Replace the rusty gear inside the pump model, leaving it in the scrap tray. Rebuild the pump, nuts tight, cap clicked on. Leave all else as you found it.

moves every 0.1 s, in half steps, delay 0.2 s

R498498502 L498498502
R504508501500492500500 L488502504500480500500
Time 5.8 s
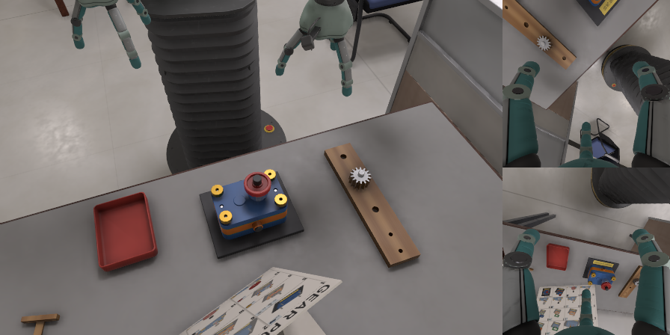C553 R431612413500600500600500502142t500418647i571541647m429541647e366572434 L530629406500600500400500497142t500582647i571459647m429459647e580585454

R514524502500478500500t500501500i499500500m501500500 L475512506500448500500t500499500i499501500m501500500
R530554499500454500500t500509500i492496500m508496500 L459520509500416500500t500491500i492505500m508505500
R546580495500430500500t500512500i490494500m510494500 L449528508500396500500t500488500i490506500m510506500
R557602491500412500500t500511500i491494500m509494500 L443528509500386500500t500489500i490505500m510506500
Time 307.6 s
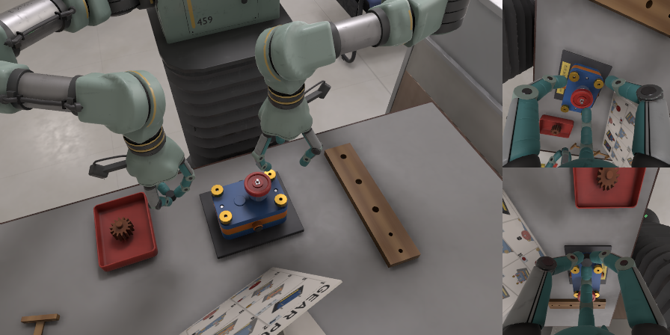C553 R458650348500600500522500598012t500487646i512508646m487508646e390583362 L513647368500600499591500459066t500541646i536479646m464480646e576588401

R627508544 L593486550
R603512536 L569492537
R579514528 L547494527
R550518518 L523496515
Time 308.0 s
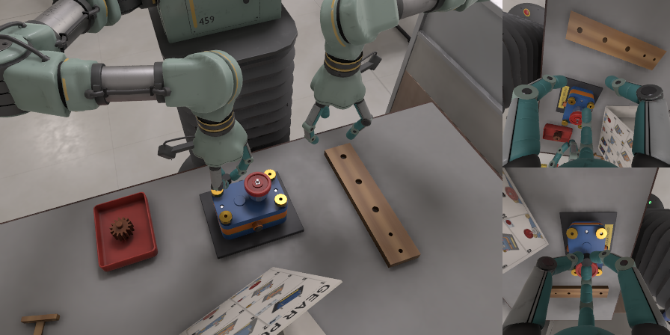C553 R484650356500600500522500598012t500487646i512508646m487508646e414584355 L535643379500600499591500459066t500541646i536479646m464480646e595585417

R524522510 L507496507
R507516505
hold
R498500502
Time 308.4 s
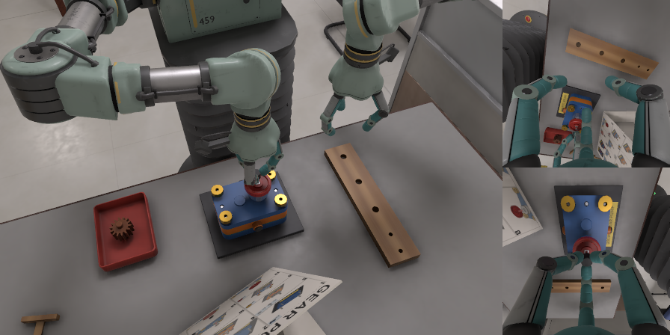C553 R496654360500600500522500598012t500487646i512508646m487508646e426587354 L542642382500600500591500459066t500541646i536479646m464480646e599585422

hold
hold
hold
hold
R496498499 L494498499
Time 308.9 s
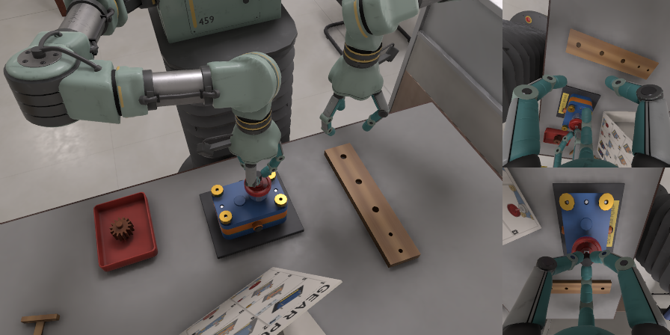C553 R496655360500600500522500598012t500487646i512508646m487508646e426588354 L542642382500600500591500459066t500541646i536479646m464480646e599585422

hold
hold
R496498503
hold
hold
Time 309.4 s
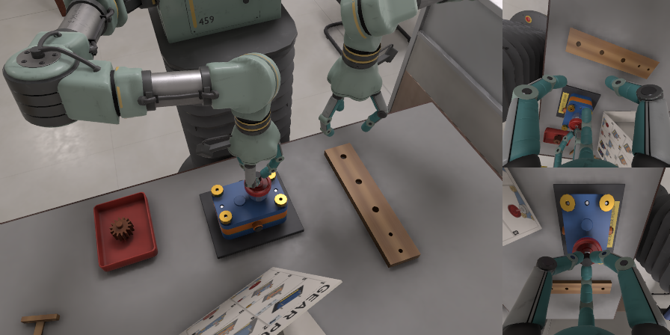C553 R496655359500600500522500598012t500487646i512508646m487508646e426588354 L541642382500600500591500459066t500541646i536479646m464480646e599585422

Rt500513493i480490488m520489487
R498500502t500521488i471485479m529484478
R500502502t500522486i470484477m530483476
R500502502
R500502502
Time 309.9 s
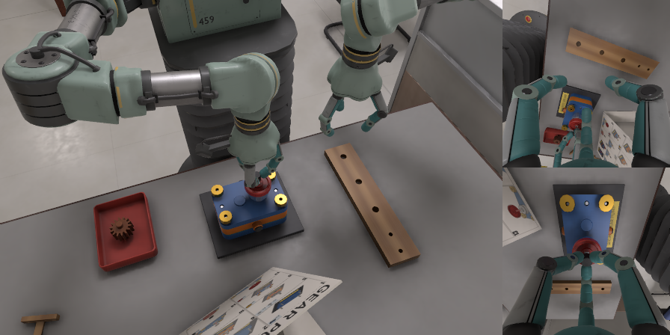C553 R496655359500600500522500598012t500487646i512507646m487508646e426588354 L541642382500600500591500459066t500541646i536479646m464480646e599585422

R498502502i470484477
R498504502
hold
R498504502
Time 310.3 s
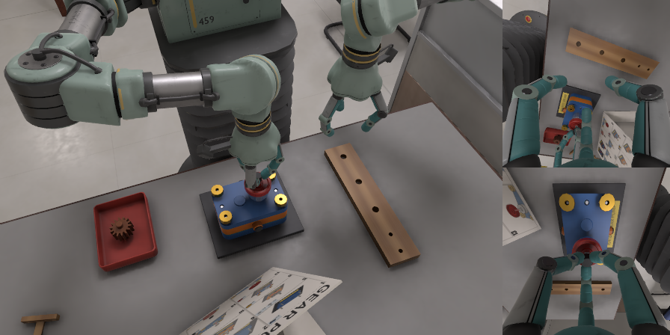C553 R496656359500600500522500598011t500488645i512507646m487507646e426588354 L541642382500600500591500459066t500541646i536479646m464480646e599585422

R498504502
R498508502
R498508502
R498508502
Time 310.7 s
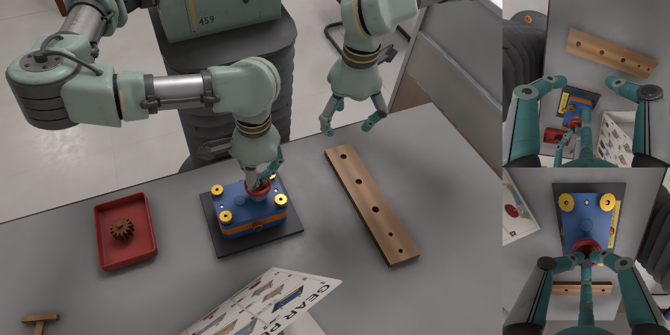C553 R496657360500600500522500598011t500488645i512507646m487507646e426589354 L541642382500600500591500459066t500541646i536479646m464480646e599585422

R496508503
R498498502
hold
hold
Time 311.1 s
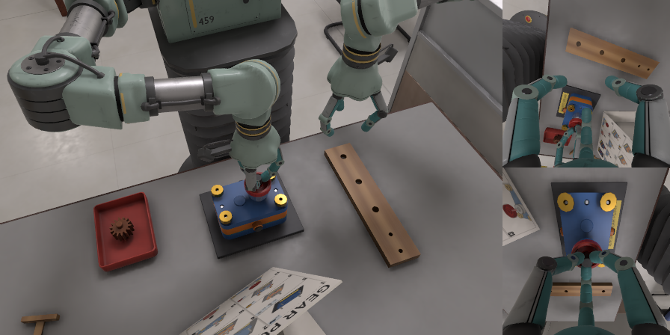C553 R496659360500600500522500598011t500488645i512507646m487507645e426590354 L541642382500600500591500459066t500541646i536479646m464480646e599585422

hold
hold
Rt500521488m531484476
hold
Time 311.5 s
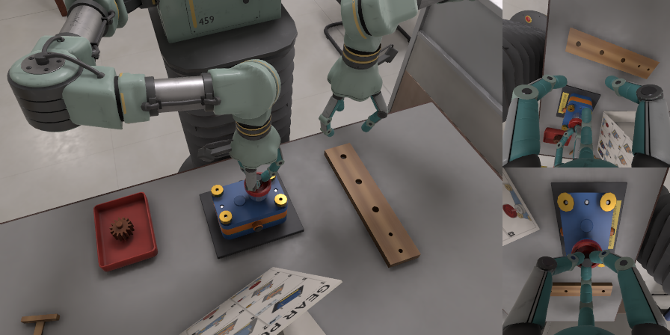C553 R496658360500600500522500598011t500488645i512507646m487507645e427590354 L541642382500600500591500459066t500541646i536479646m464480646e599585422

R496500503
R496502503
R496506501
R498508500
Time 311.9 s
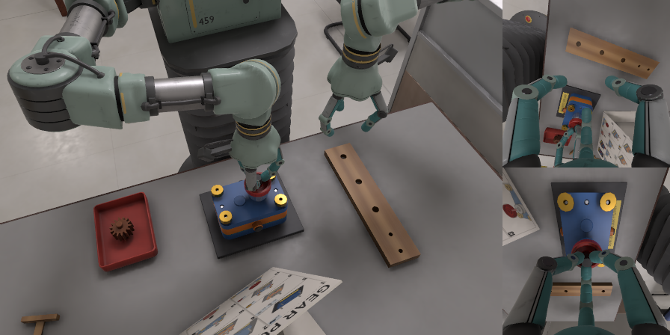C553 R496658360500600500522500598011t500488646i512507646m487507645e426590354 L541642382500600500591500459066t500541646i536479646m464480646e599585422

R498510500
R498512502i469485476
hold
hold
hold
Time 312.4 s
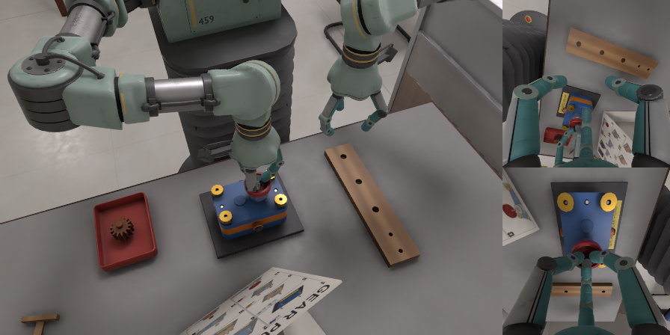C553 R496659359501600500522500598011t500488646i512507646m488507645e426590354 L541642382500600500591500459066t500541646i536479646m464480646e599585422

R496502503
R496498503
R496492503
R498488502
hold
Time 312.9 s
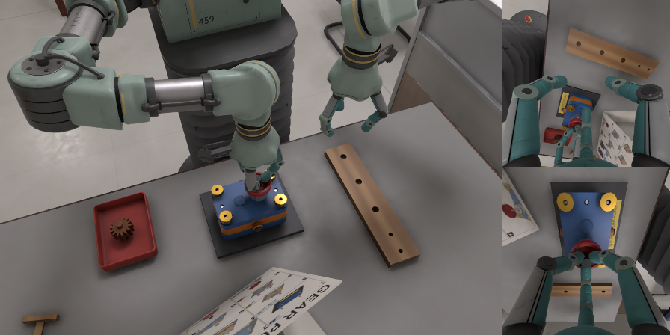C553 R496659360500600500522500598011t500488646i512507646m487507645e426590354 L541643382500600500591500459066t500541646i536479646m464480646e599585422

R498490502
hold
hold
R498498502
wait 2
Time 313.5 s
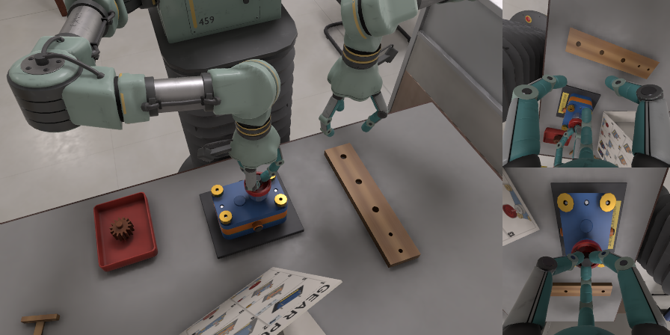C553 R496658360500600500522500598011t500488646i512507646m487507646e426590354 L541642382500600500591500459066t500541646i536479646m464480646e599585422

hold
Rt500522486i470486477m531486476
R498498502
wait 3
R498494502t500511494i483492490m517492490
R498490500t500501500i499500500m500499500
Rt500499500i501501500m499500500
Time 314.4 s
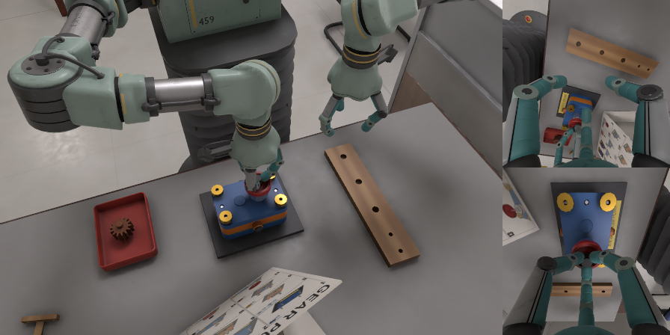C553 R496659360500600500522500598011t500488646i512507646m488508645e426590354 L541642382500600500591500459066t500541646i536479646m464480646e599585422

Rt500497500i502501500m498501500
Rt500497499i502501499m498501499
R496492503t500493500i505502500m495503500
R496478503i505502500
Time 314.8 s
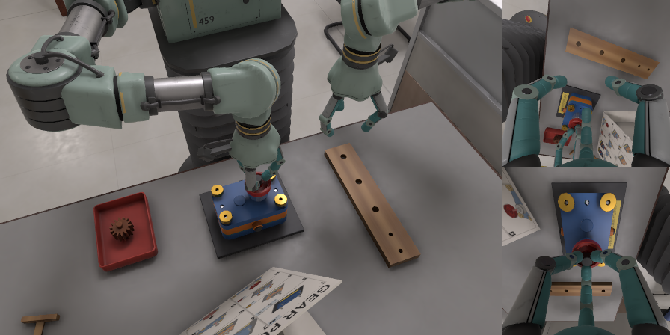C553 R496658359500600500522500598017t500485646i514509647m485509646e426589354 L541642382500600500591500459066t500541646i536479646m464480646e599585422

R492460501t500495501m497501501
R467444495i502501500
R434438491
R392444483
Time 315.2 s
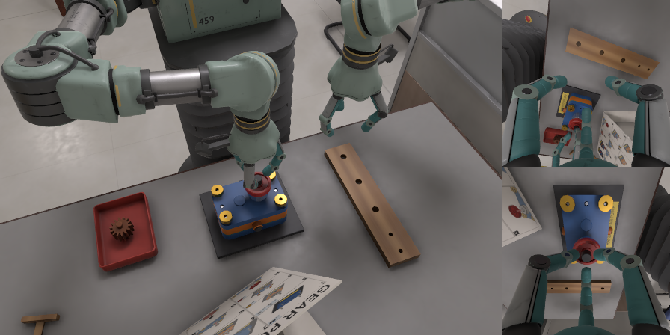C553 R495653359500600500522500598028t500479646i519511646m481511647e426587354 L541642382500600500591500459066t500541646i536479646m464480646e599585422

R365456478
R348470474
R346478474
R354484475
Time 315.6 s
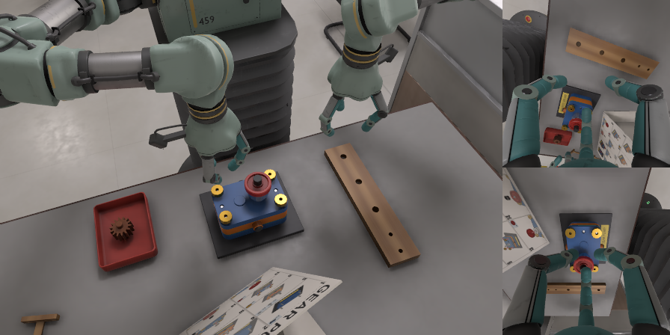C553 R476644356501600500522500598028t500478647i519511646m480511647e408581357 L541642382500600500591500459066t500541646i536479646m464480646e599585422

R367490479
R388496482
R409500487
R433500489
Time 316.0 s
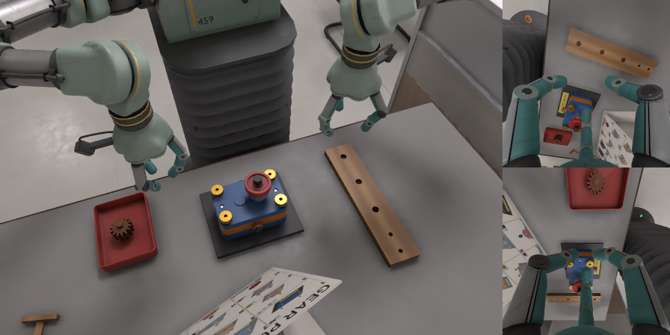C553 R449642351501600500522500598028t500478647i519511646m481511647e382580366 L541642382500600500591500459066t500541646i536479646m464480646e599585422

R452500494
R473498498
hold
hold
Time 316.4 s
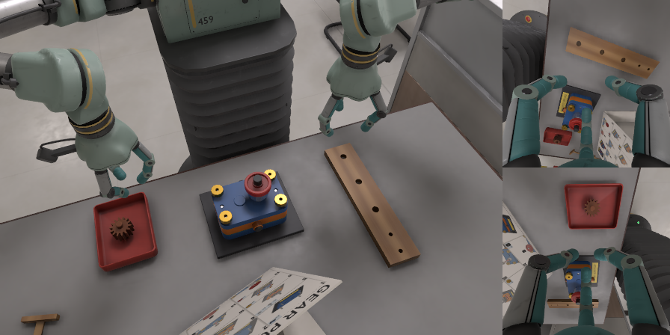C553 R437642349501600500522500598028t500478647i519511646m481511647e371582373 L541642382500600500591500459066t500541646i536479646m464480646e599585422

hold
hold
hold
R502496502
hold
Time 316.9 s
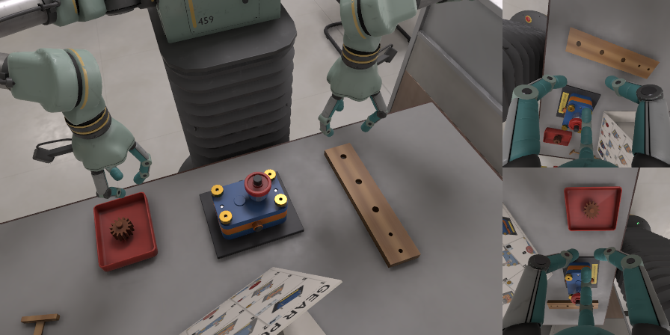C553 R436642349500600500522500598028t500478647i519511646m481511647e370582373 L541642382500600500591500459066t500541646i536479646m464480646e599585422

hold
R503498504
hold
hold
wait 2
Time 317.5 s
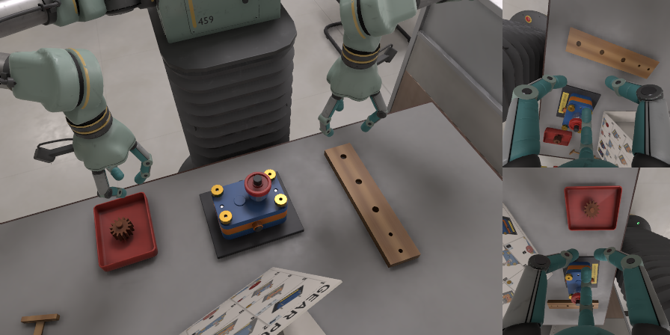C553 R437642349500600500522500598028t500478647i519511646m481511647e370582373 L541642382500600500591500459066t500541646i536479646m464480646e599585422

hold
hold
hold
hold
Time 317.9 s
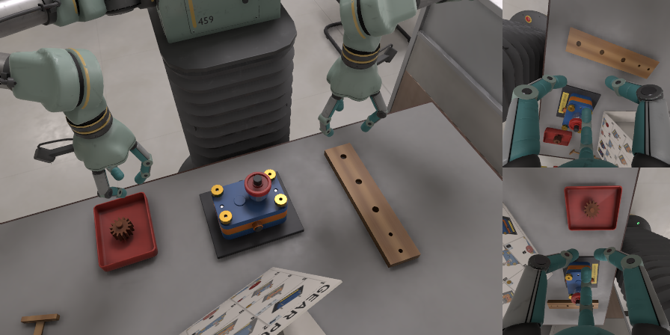C553 R437642349500600500522500598028t500478647i519511646m481511647e370582373 L541642382500600500591500459066t500541646i536479646m464480646e599585422

hold
hold
hold
hold
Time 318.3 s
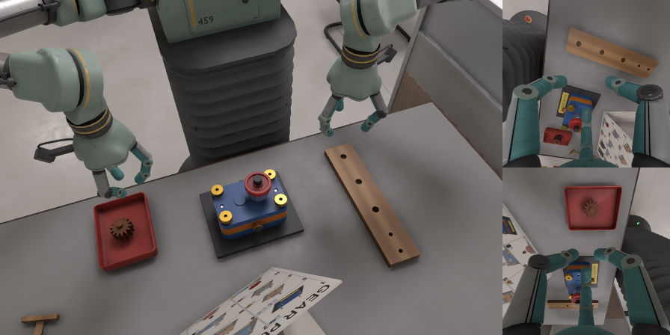C553 R437642349500600500522500598028t500478647i519511646m481511647e370582373 L541642382500600500591500459066t500541646i536479646m464480646e599585422

done
